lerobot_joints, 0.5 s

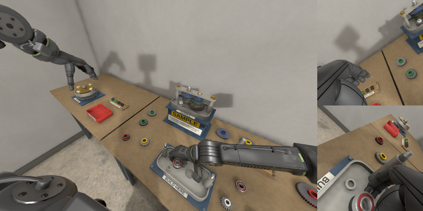R joints 91 27 -115 120 58 -35 32, 375 42 55, 0 0 -100, 25 97 0, 33, tips 13 15 105, 20 61 105, 5 61 106, -9 35 47, -18 35 43. L joints 41 123 -18 113 118 -67 10, 364 438 395, 0 0 -100, -100 0 0, 81, tips 13 10 103, 18 -89 104, 3 -90 105, -11 -90 102, -24 -88 86. Torso joints 770. Base. Camera 132 35 573, 73 30 -62, 39 -92 0
{"right_j1.pos": 91.4, "right_j2.pos": 27.1, "right_j3.pos": -114.8, "right_j4.pos": 119.9, "right_j5.pos": 58.2, "right_j6.pos": -35.0, "right_j7.pos": 32.5, "right_grip.pos": 41, "right_thumb_x.pos": 12.8, "right_thumb_y.pos": 15.3, "right_thumb_z.pos": 104.6, "right_index_x.pos": 19.7, "right_index_y.pos": 61.1, "right_index_z.pos": 105.0, "right_middle_x.pos": 4.8, "right_middle_y.pos": 61.2, "right_middle_z.pos": 105.6, "right_ring_x.pos": -8.8, "right_ring_y.pos": 35.2, "right_ring_z.pos": 47.4, "right_little_x.pos": -18.2, "right_little_y.pos": 35.0, "right_little_z.pos": 42.6, "left_j1.pos": 40.9, "left_j2.pos": 123.5, "left_j3.pos": -18.5, "left_j4.pos": 112.6, "left_j5.pos": 118.1, "left_j6.pos": -66.8, "left_j7.pos": 10.0, "left_grip.pos": 100, "left_thumb_x.pos": 12.6, "left_thumb_y.pos": 10.4, "left_thumb_z.pos": 103.3, "left_index_x.pos": 17.7, "left_index_y.pos": -89.1, "left_index_z.pos": 104.2, "left_middle_x.pos": 3.4, "left_middle_y.pos": -89.6, "left_middle_z.pos": 105.2, "left_ring_x.pos": -10.5, "left_ring_y.pos": -90.1, "left_ring_z.pos": 102.1, "left_little_x.pos": -23.6, "left_little_y.pos": -87.9, "left_little_z.pos": 85.7, "t1.pos": 769.7, "forward.pos": 0.0, "left.pos": 0.0, "turn_left.pos": 0.0}

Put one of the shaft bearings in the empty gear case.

{"right_j1.pos": 89.2, "right_j2.pos": 26.8, "right_j3.pos": -115.1, "right_j4.pos": 118.8, "right_j5.pos": 55.9, "right_j6.pos": -34.7, "right_j7.pos": 32.8, "right_grip.pos": 23, "right_thumb_x.pos": 13.5, "right_thumb_y.pos": 30.5, "right_thumb_z.pos": 101.6, "right_index_x.pos": 18.8, "right_index_y.pos": 53.9, "right_index_z.pos": 103.4, "right_middle_x.pos": 4.8, "right_middle_y.pos": 52.8, "right_middle_z.pos": 103.3, "right_ring_x.pos": -8.9, "right_ring_y.pos": 35.4, "right_ring_z.pos": 47.3, "right_little_x.pos": -17.9, "right_little_y.pos": 35.0, "right_little_z.pos": 42.5, "left_j1.pos": 40.9, "left_j2.pos": 123.5, "left_j3.pos": -18.4, "left_j4.pos": 112.6, "left_j5.pos": 118.1, "left_j6.pos": -66.8, "left_j7.pos": 10.0, "left_grip.pos": 100, "left_thumb_x.pos": 12.6, "left_thumb_y.pos": 10.4, "left_thumb_z.pos": 103.3, "left_index_x.pos": 17.7, "left_index_y.pos": -89.1, "left_index_z.pos": 104.2, "left_middle_x.pos": 3.4, "left_middle_y.pos": -89.6, "left_middle_z.pos": 105.2, "left_ring_x.pos": -10.5, "left_ring_y.pos": -90.1, "left_ring_z.pos": 102.1, "left_little_x.pos": -23.6, "left_little_y.pos": -87.9, "left_little_z.pos": 85.7, "t1.pos": 769.7, "forward.pos": -0.1, "left.pos": -0.1, "turn_left.pos": 0.0}
